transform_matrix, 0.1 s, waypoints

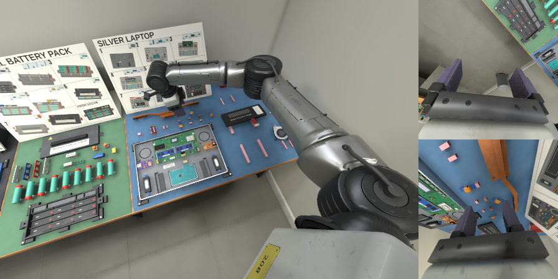R 588 -292 74, -17 -18 -97, 77 -64 -2, 52. L 511 403 334, 0 0 -100, 0 -100 0, 94. Base. Head -48 62. Camera 203 -48 612, 31 -35 -88, -74 -67 0
right matrix: 0.614 0.771 -0.169 0.588 0.749 -0.637 -0.182 -0.292 -0.248 -0.015 -0.969 0.074; gripper: 0.052
left matrix: 1.000 0.000 0.000 0.511 0.000 -1.000 -0.001 0.403 0.000 0.001 -1.000 0.334; gripper: 0.094
base: 0.000 0.000 0.000
head: -0.838 1.081

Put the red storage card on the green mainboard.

right matrix: 0.893 0.347 -0.286 0.594 0.338 -0.938 -0.082 -0.268 -0.297 -0.023 -0.955 0.075
left matrix: 1.000 0.001 0.000 0.511 0.001 -1.000 -0.001 0.403 0.000 0.001 -1.000 0.334
head: -0.826 1.080
